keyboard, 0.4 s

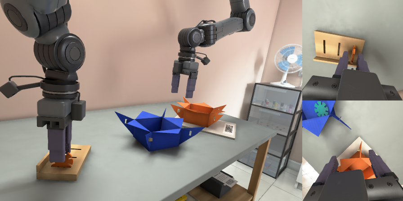R 136 128 752, 0 100 0, -51 0 86, 80. L -170 220 376, 0 100 0, 8 0 -100, 24. Base. Camera 270, 2 23 97, 99 -11 0

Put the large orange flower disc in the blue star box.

L> d1 f1 s1 x24
